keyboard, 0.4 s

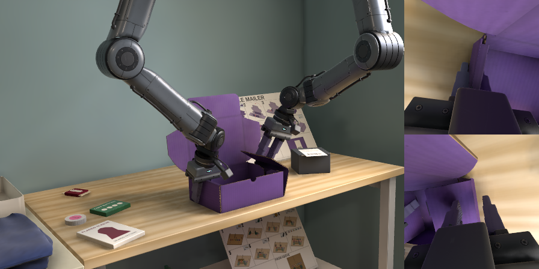R 196 338 1484, -43 90 11, 79 31 53, 38. L -28 427 1339, -19 94 30, 83 0 56, 14. Base. Camera 450, -1 17 98, 100 4 0

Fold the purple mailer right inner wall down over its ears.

R> a26 f11 s16 i2 l3 L> x4
